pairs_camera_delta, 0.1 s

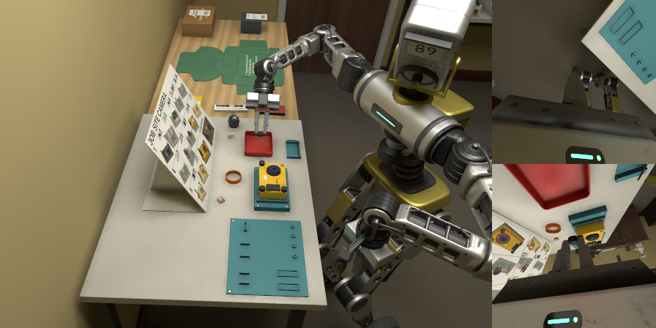R 49 -111 1372, -8 100 -5, 100 8 -3, 17. L 262 248 966, -4 74 67, -44 -61 66, 0. Base. Camera 942, 4 -74 -67

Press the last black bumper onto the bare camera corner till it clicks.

R: position x=+30 y=+31 z=-33 rotation rx=-0.1 ry=-5.9 rz=-5.8 grip=-17 | L: position x=+0 y=+0 z=+0 rotation rx=+0.0 ry=+0.0 rz=-0.1 | base forward=+0 left=+0 turn_left=+0.0
